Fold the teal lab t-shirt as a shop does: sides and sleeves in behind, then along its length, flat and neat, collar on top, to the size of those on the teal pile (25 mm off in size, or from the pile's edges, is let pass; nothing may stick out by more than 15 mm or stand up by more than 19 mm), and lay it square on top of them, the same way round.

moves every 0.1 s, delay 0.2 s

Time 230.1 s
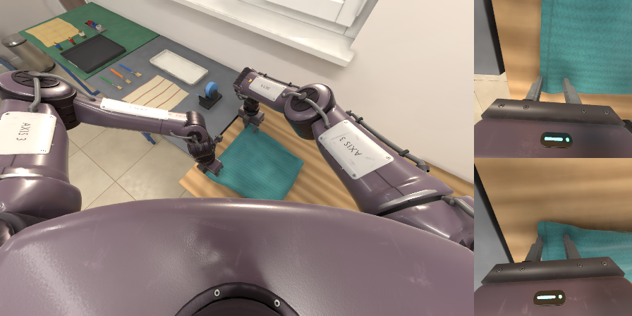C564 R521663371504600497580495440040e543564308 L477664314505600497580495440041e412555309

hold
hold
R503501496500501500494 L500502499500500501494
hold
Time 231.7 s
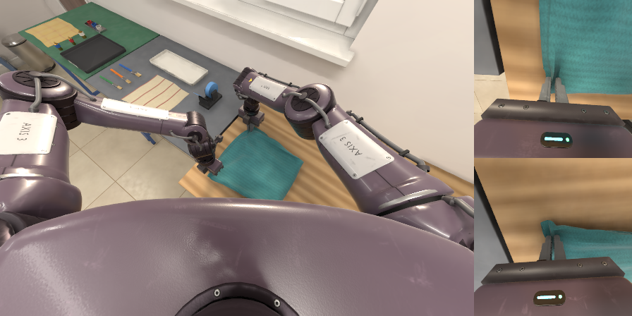C564 R521664371504600497580495440005e543564308 L477664314504600497580495440008e412555309

R502501497 L500502499
hold
hold
hold
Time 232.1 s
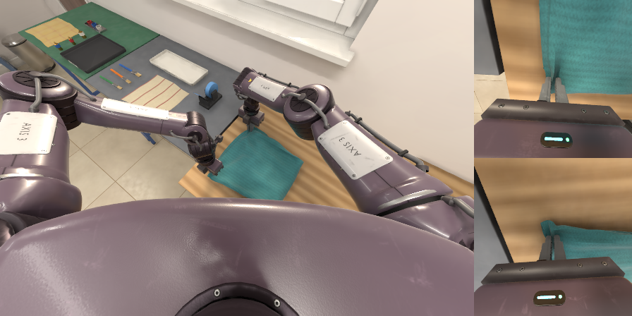C564 R521663371504600497580495440005e543564308 L477664314504600497580495440008e412555309

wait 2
R501502497
hold
R502501497
L500503499
hold
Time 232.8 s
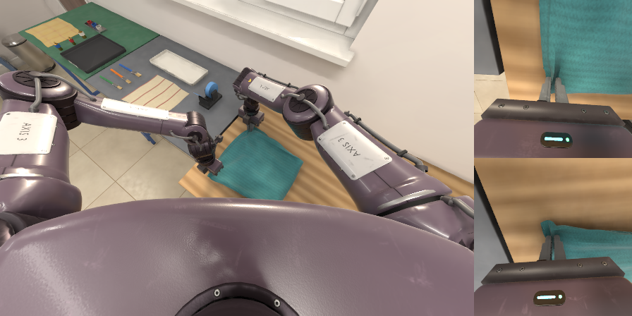C564 R521664371504600497580495440005e542564308 L477664314504600497580495440008e412555309

L500502499
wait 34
R502499496 L500499499
R502496496501500501500 L500496499500500501500
R503491496 L501491498501500502500
R504486496501501502500 L503486497502500502500
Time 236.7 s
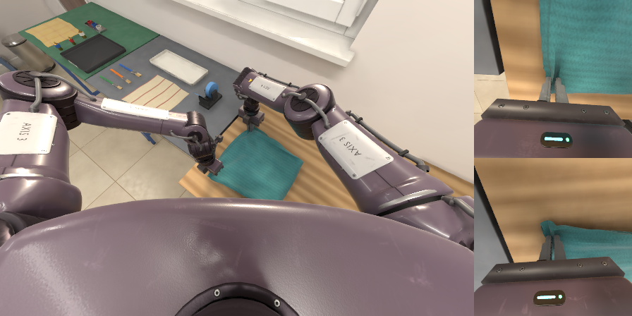C564 R521663370504600497580495440005e544563308 L477663314504600497580495440008e412555309

R504482495502501503500 L503483497502500503500
R504480495502500503500 L504481496502500503500
R505479495 L506479496
R506479494 L506479495
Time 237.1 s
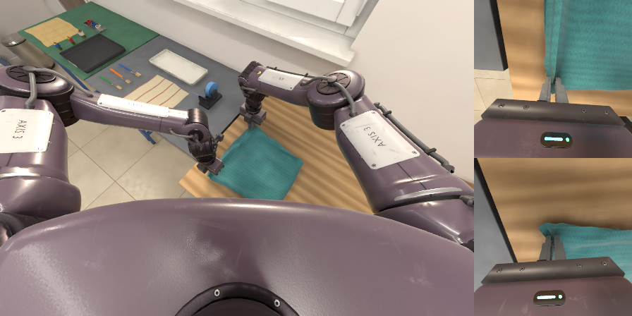C564 R522658369501600499580498440005e555557310 L478658313501600499580498440008e413553309

R507479494 L506480495
R507479494 L507480494e504489503
R508480493 L508480494e506488504
R508480492 L508480493
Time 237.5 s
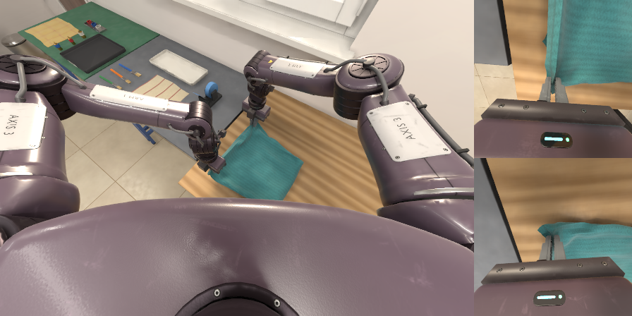C564 R524649367500600500580500440005e564550311 L480649311500600500580500440008e414549310

R509481492 L509481493
R509481492 L509481492
R509482492 L510482493e510485503
R510483492 L510483492e512480503
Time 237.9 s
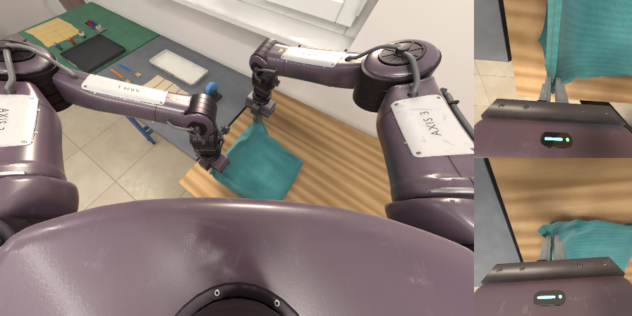C564 R527641365500600500580500440005e571545310 L483641309500600500580500440008e416544311

R511484491e510487497 L510484491e511484503
R511483491e511480496 L512484491e511488503
R512485490e511485495 L512485490e512485503
R512485490e514490494 L512485489e514482502
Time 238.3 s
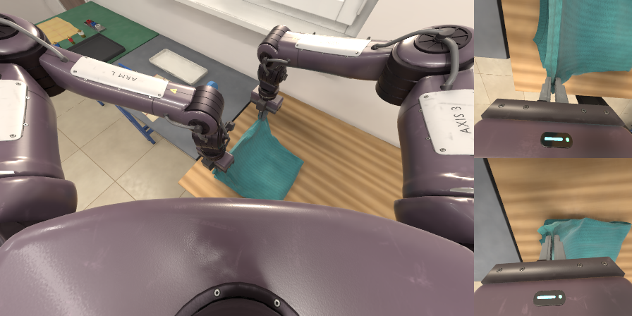C564 R531632362500600500580500440005e578539308 L487632305500600500580500440008e420536312

R513486489e514492494 L513486489e514485502
R513487489e512488493 L514487490e513490502
R512489490e508486494 L512488491
R510490492e508489494 L510490491
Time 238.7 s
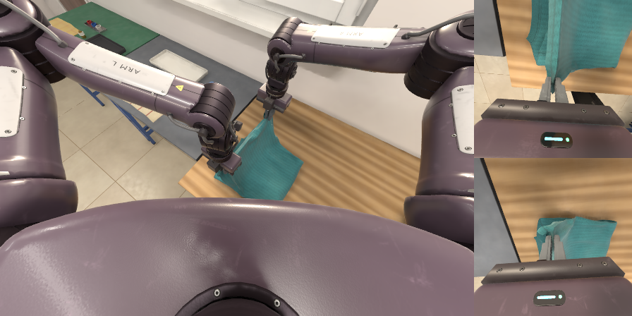C564 R537627358500600500580500440005e585534306 L493627301500600500580500440008e426530313

R507493493 L507493493
R504495495 L504496495e506493499
R502497497 L502498497e504493499
hold
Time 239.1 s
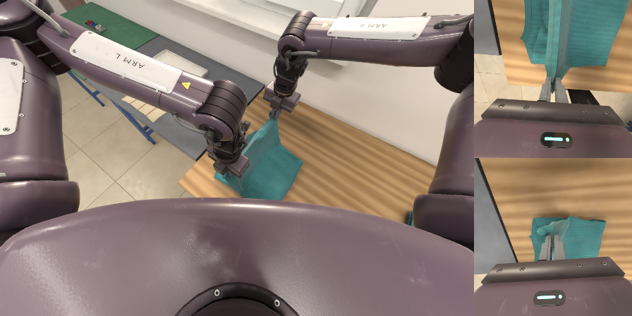C564 R541622354500600500580500440005e589528303 L497622298500600500580500440008e431527314

hold
hold
hold
hold
R498499499 L499499500
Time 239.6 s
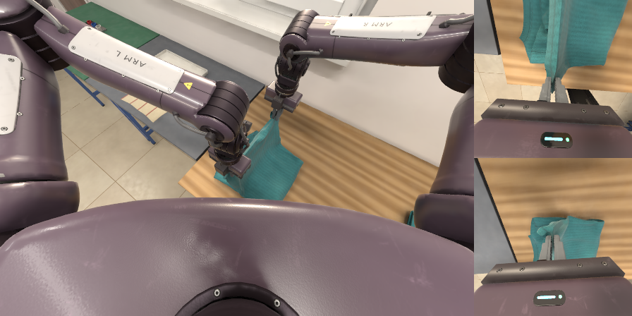C564 R542622354500600500580500440005e590528302 L498622298500600500580500440008e432525313

hold
L499500499
hold
hold
hold
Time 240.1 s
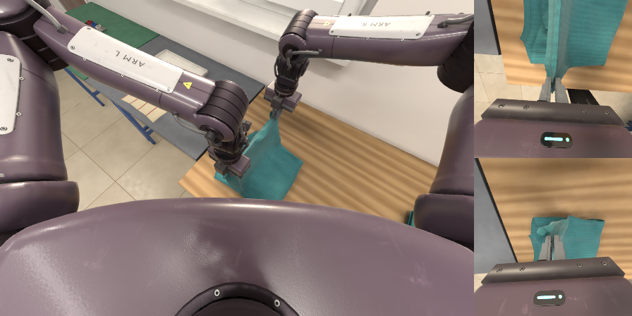C564 R541622354500600500580500440005e589528302 L498622298500600500580500440008e432525313

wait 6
R502498497 L502497497
R505495495 L504495495
R507493493 L507493493
R509492492 L509492492
R510491492 L510491491
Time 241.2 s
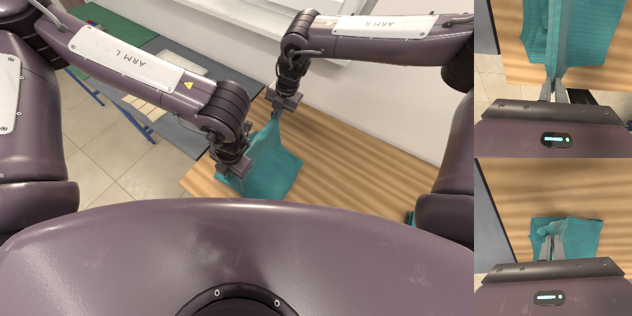C564 R543621353500600500580500440005e591528302 L499621297500600500580500440008e433525313

R509491492 L510492492
R509491492 L509492492e511490498
R509491492e507492493 L508492492e510489497
R507493492e504490494 L507493493e506499500
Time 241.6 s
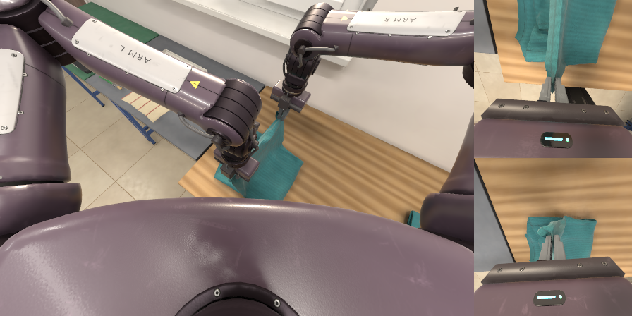C564 R547618350500600500580500440005e595526299 L503618294500600500580500440008e437523314

R505495494e502492496 L505494494e503507503
R502497497e500496499 L503496496e501506503
Re498499501
L499500500
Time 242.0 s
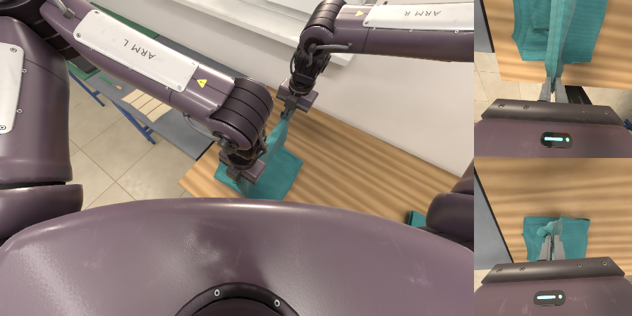C564 R550615348500600500580500440005e598522296 L506615291500600500580500440008e441522314

hold
hold
hold
hold
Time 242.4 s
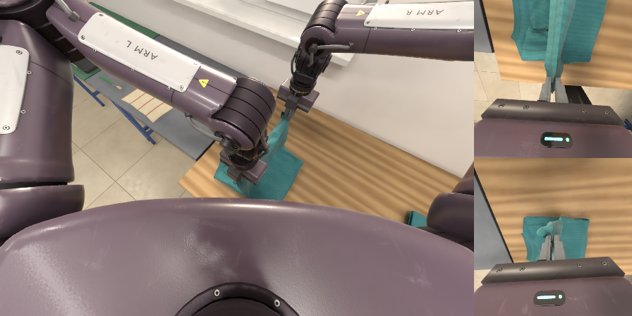C564 R550615347500600500580500440005e598522295 L507614291500600500580500440008e441522314

R499499499 B497496500
B493489500
B487481501
B481473500
B476466500
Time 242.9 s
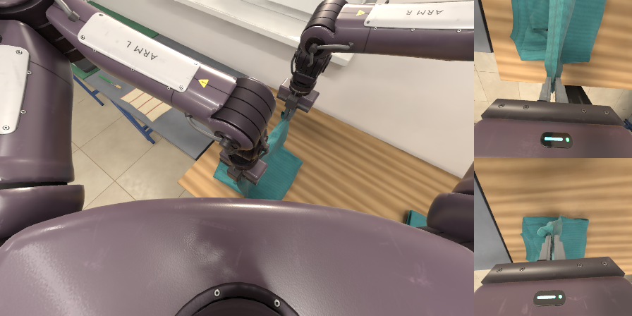C564 R551615347500600500580499440005e599522294 L507614291500600500580500440008e442522313

B472460500
B469454501
B466450501
B464448501
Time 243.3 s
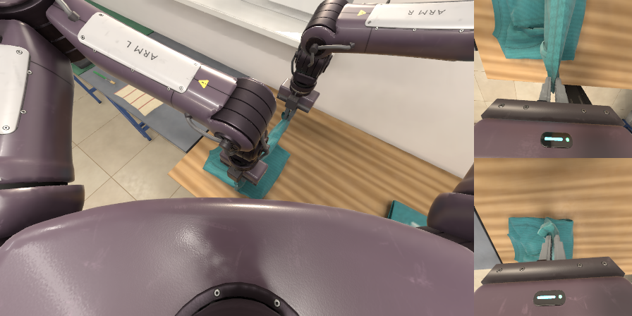C564 R551614347500600500580500440005e599522295 L507614291500600500580500440008e442522313

B463446500
B463445500
B463445501
B464447501
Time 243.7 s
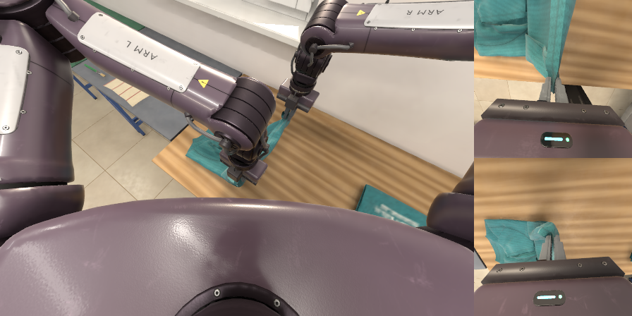C564 R550615347500600500580500440005e598522295 L507614291500600500580500440008e441522314

B466451501
B469456501
B473461500
B477467500
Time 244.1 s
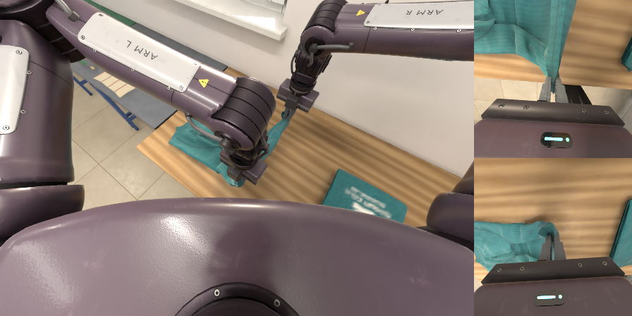C564 R550615348500600500580500440005e597522296 L506614291500600500580500440008e440522314

B482474500
B487481501
B493489500
hold
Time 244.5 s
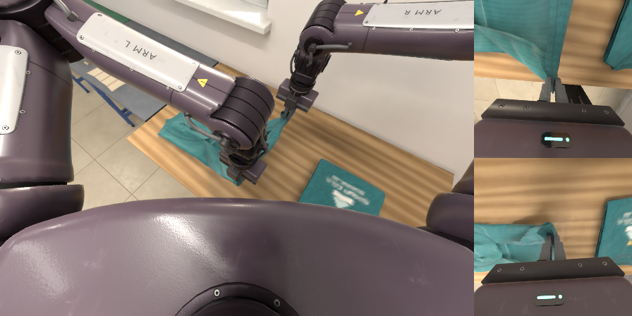C564 R550615348500600500580500440005e597522296 L506614292500600500580500440008e440523314

hold
hold
hold
hold
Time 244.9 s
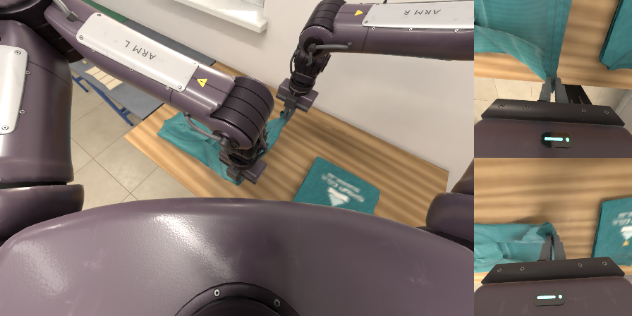C564 R550615348500600500580500440005e597522296 L506615292500600500580500440008e440523314

hold
hold
hold
hold
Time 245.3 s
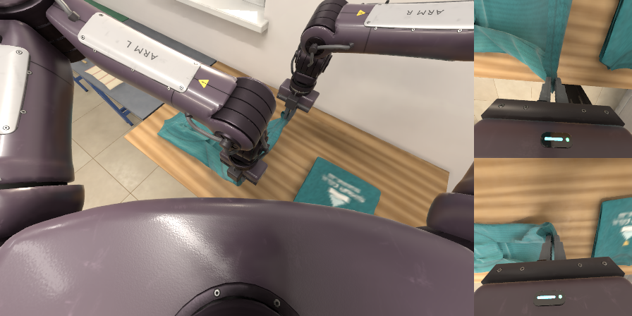C564 R550615347500600500580500440005e598522295 L507614291500600500580500440008e441522314

hold
hold
hold
hold
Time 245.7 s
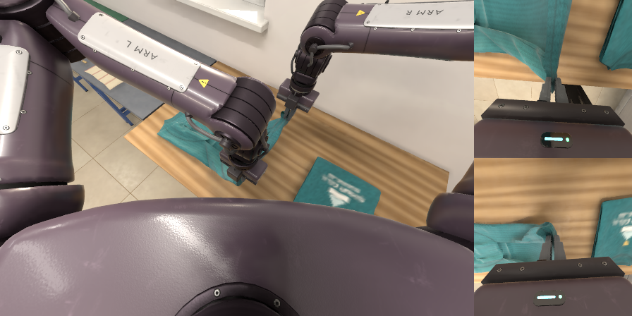C564 R550615347500600500580500440005e598522295 L507614291500600500580500440008e441522314

R500502498 L500502498
R502505497 L502506497500500499500
R504509496499500499500 L504510496499500499500e502512504
R505513495499500498500 L505513495499500498500
R506516494499500498500 L506516494499500498500
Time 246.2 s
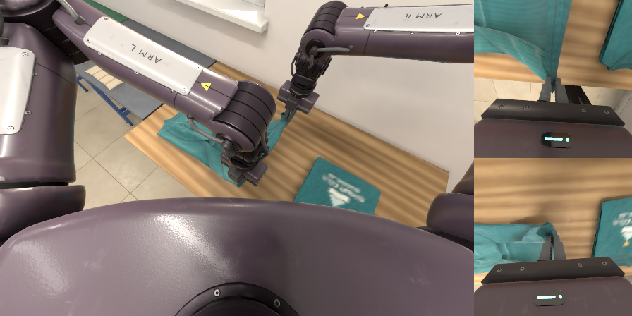C564 R551616347500600500580500440005e599522295 L507616291500600500580500440008e442523314

R507518493499501498500 L507518493499501498500
R508519492499501498500 L508520492499501498500
R508519493499500498500 L508520492498500498500
R508520493498500497500 L508520492498500497500
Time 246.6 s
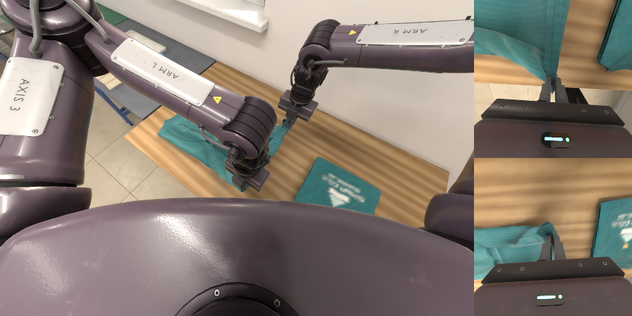C564 R554624344503600498579496439005e599526296 L511624288503600498579496439008e445529316

R508520493 L508519493499500497500
R507519492499500498500 L507519493499500498500
R508519492498500498500 L508520492498500498500
R508519492498501497500 L508520492498500497500e504513501
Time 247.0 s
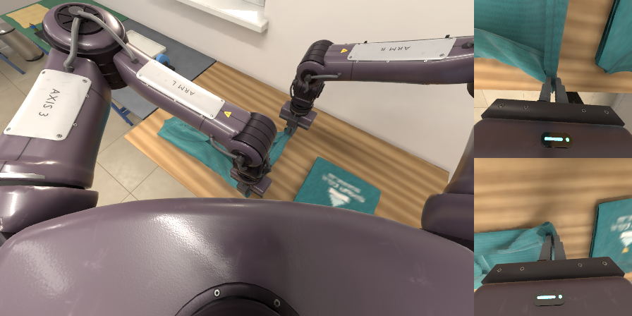C564 R558633342506600495579492439005e599530297 L514633285506600495579492439008e448537317

R508519492499501497500e495508505 L508519493499500497500
R508519492499500497500e496506504 L508519493499500497500
R508519493498500498500 L508519492498500497500
R508519492498500498500 L508519492498500497500
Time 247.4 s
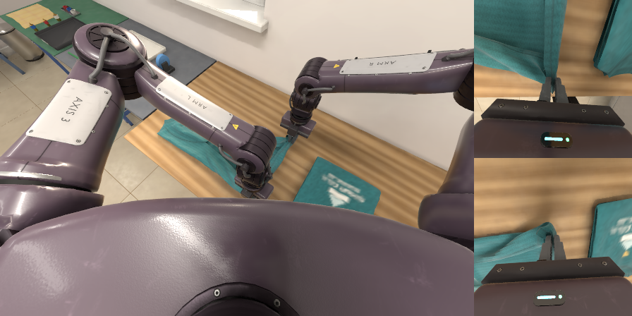C564 R562643338510599493578488439005e599534298 L518642282510599493579488440008e451543317

R509519492498500497500e499516503 L508519492
R509518492499500497500e502519501 L508519492499500498500
R508518492499500497500 L509518492498500497500
R507516493499500498500 L507516493
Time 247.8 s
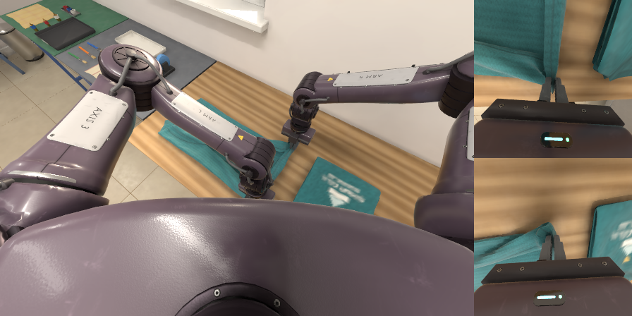C564 R566652336513599490578483440005e599539299 L522652279513599490578484440008e454550317

R506513495499500498500 L505513494499500498500
R504509495499500498500 L504510495499500498500
R502506496499500499500 L503507497
hold
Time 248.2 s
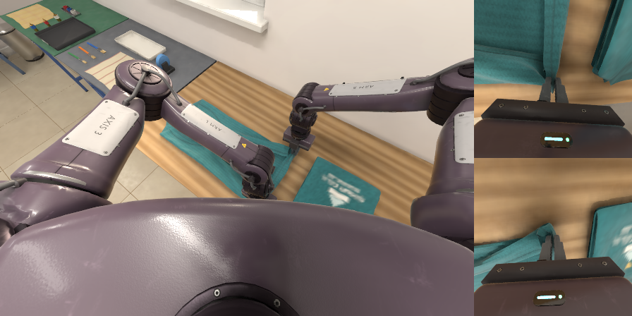C564 R569659333516598488578480440005e599544300 L525658277516598488578480440008e456556316

L500500499500500499500
R500499499
hold
hold
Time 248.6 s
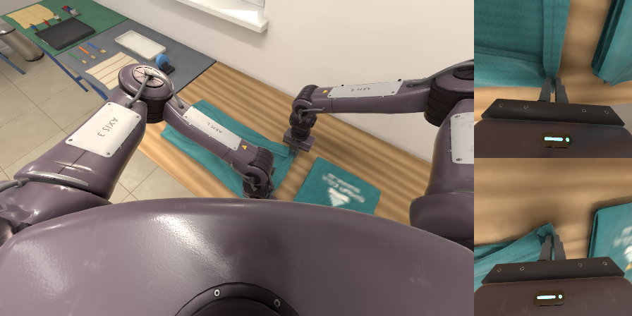C564 R569660333516598488578480440005e598545300 L526660276517598488577479440008e456558316

R499499499500500500510 L499500499500500500505
R499499498500500500506
hold
R500499499500500499500
L500499499500500500508
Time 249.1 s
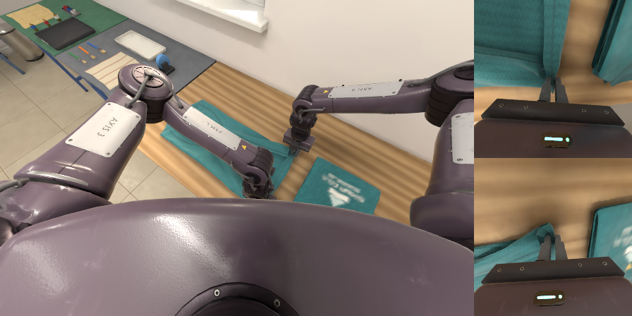C564 R569660332516598488578480440014e599545300 L526660276517598487577479440008e456558316

R499500499500500500506 L500500499
R499501499 Le496508499
R500501498 L500501498
R502501497 L501502497e498510498
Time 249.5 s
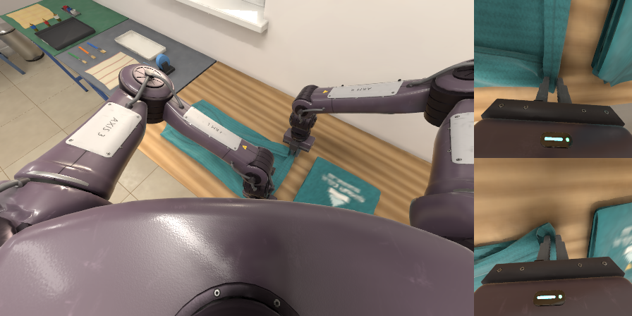C564 R570660333516598487578479440011e598545300 L526660276516598487577479440016e457558316

R504501495 L504502496
R506502493e507506497 L507502494500500500497
R509502492 L509502492500500500509
R511501491 L510502490
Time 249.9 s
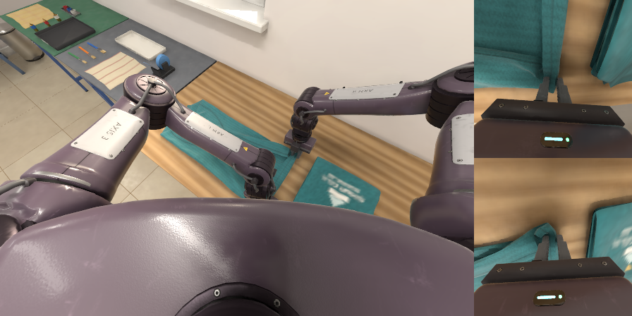C564 R571661331516598487578479440017e600546299 L528661275516598487577479440016e456562315

R512501490 L511502490
R511502490500500499497e509506493 L511502490e508512495
R510501491e510508492 L511501491e505514495
R510500491e509505492 L509501491500500500497e506512495
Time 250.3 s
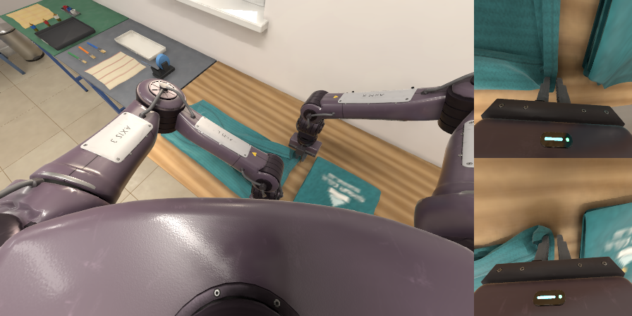C564 R576662328516598488577479440017e604546296 L533662271516598487578480440015e461564314

R509500492 L509501491e506511495
R507495493 L508496492e502511496
R504484496 L505486495500500499509e499504499
R502480498 L500481498500500500503e499498501
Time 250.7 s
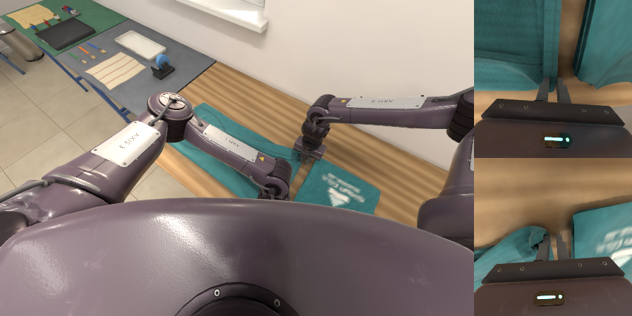C564 R580662324517598487578479440014e609548292 L537662268516598487578480440012e465570311

R499487499 L497484501501500501500e499493503
R498494499 L495487502501501501505e499492503
R498494500500501501500 L493483503502502502500
R498492500501501501503 L491478505503502503500
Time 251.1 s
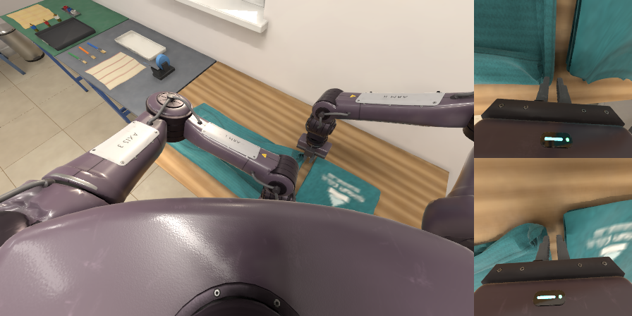C564 R581656324517598488577479440014e611545290 L537655268516598488577480440017e465570312

R498490500502501501500 L489475506504502504500
R498489499502501502500 L486476507503504504504e502471506
R497488499501501502500 L482479509503506503500e496464508
R497488499501501502500 L480483510502507502500e489469507
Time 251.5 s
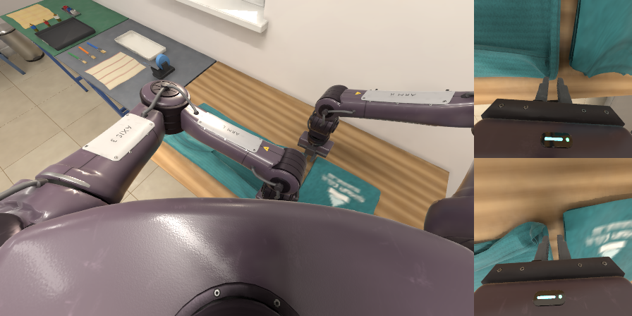C564 R581653324515598489577482439017e613544288 L533645270511599492576486436021e465564313

R497487499502501502500 L479484511501508501500e483475506
R498487499502501502503 L478485511501508501503e481477505
R498487499502502502500 L476485511501509501500e477480504
R498487499502502501500 L475486512501509501500
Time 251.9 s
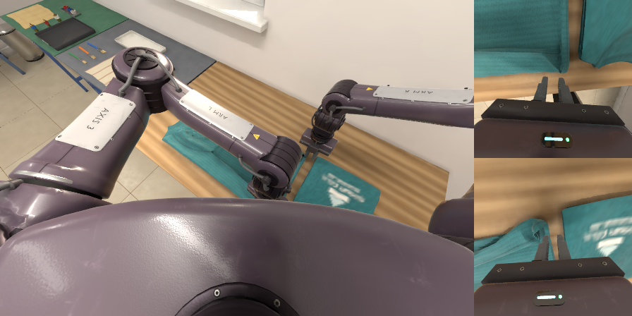C564 R580647324511599491577486437020e615541285 L525637275508600494569490428024e461550316

R498487498501503501500 L474487513501509500500e472477501
R498487498501506501503 L473487513501509500503e472472499
R498487498501509501500 L472487513501509501500e470478498
R498488497502511501500 L471488513501509501500e469485496
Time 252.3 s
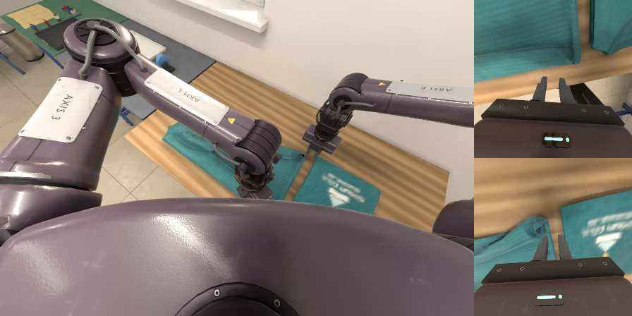C564 R579643324509599493575489435020e618540282 L515632281506600494559492420024e450541318

R499488497502512501500 L470489514501509501500
R499487496501512501504 L469490514501509501503
R499487496501512500500 L467490515501509501500
R500488496501512500500 L466490516501509500500
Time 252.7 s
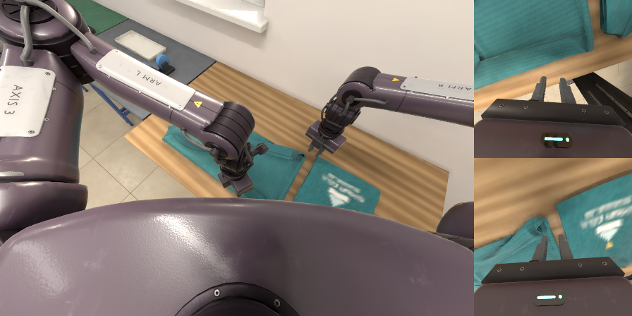C564 R579637323506600495562492422027e620538278 L501627288504600495546494412030e436533316

R500488496501512501500 L465491515501509500500
R500488495501512501504 L463492516501509501503e462491481
R500488494501512500500e502491495 L462493517501509501500e463492478
R500488494501512500500e501489495 L462493517501509501500e463496477
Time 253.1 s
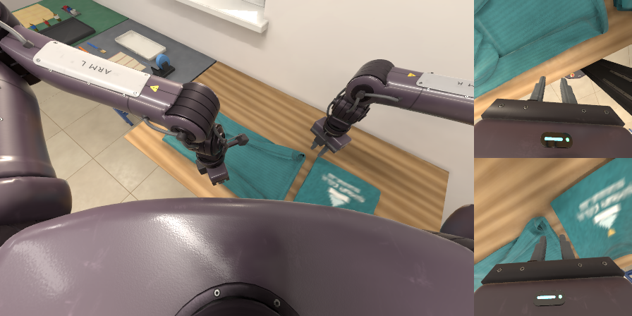C564 R580632322504600495546494411031e623538274 L487622296503600496533495406033e418530310

R500487495502512501500e503494493 L460494518501509501500e467489473
R501488494501512501504 L458495519501509501504e469489471
R501488493501512500500 L458494519502509501500e469498470
R501488493501512500500 L457495519502508501500e471506471
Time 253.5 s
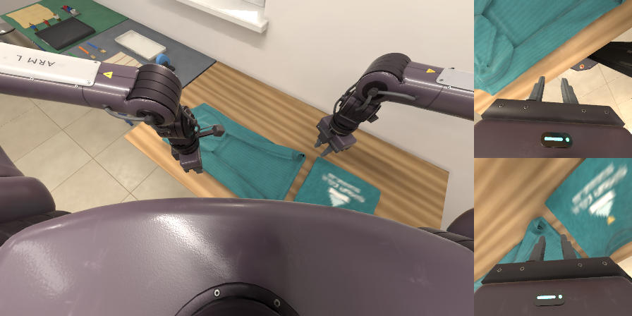C564 R580626319503600497529496404035e625535270 L470620304502600497520496402037e402525300

R502489493501512501500 L457497519501508501500e473507472
R502489494501511501504 L457498518501508501500e479507474
R502490494501510500500 L460498517501508501500e483507477
R502491494501509500500 L464498516501507501503
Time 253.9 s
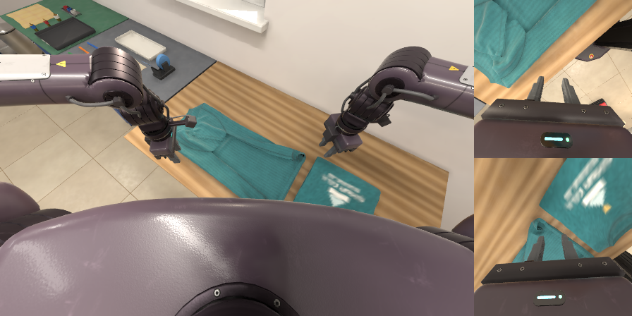C564 R581622317501600498510498401039e627535266 L451618313501600498507498400037e388527286

R501493495501507501500e501497495 L469498514501506501500
R501495495501505500500 L476499511501505500500
R501496496500504500500 L482500507501503500500
R501497498500503500500 L489500503501502501500
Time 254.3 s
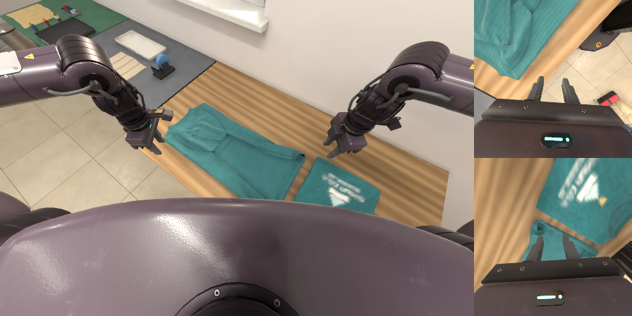C564 R582618315500600500498500400039e629534262 L436617321501600499497499400037e381530277

R501498499 L496499501
hold
hold
hold
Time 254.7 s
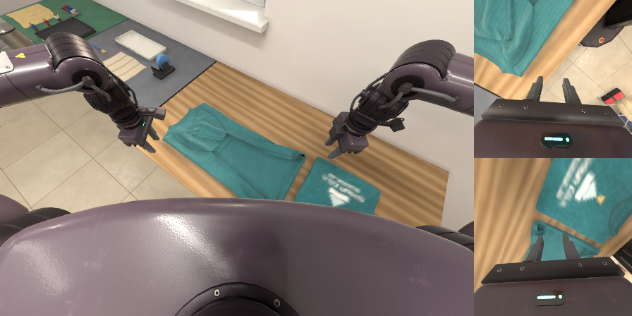C564 R582617314501600500495500400039e629534261 L432618322500600500494500400040e380532274

hold
hold
B501502498
B503509490
B507519479
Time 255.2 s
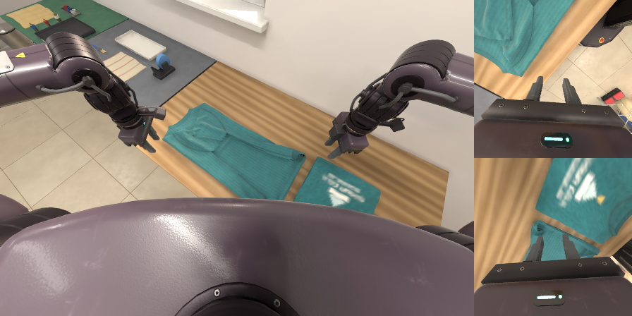C564 R582617314501600500495500400039e629534261 L432618322500600500494500400040e380532274

B512529467
B516538457
B519546449
B522552442
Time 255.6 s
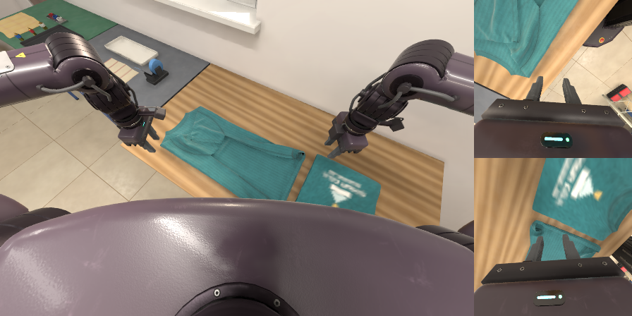C564 R581618315500600500495500400039e629534263 L431617323500600500494500400040e380532272

B524556436
B525558433
B526559432
B526557434
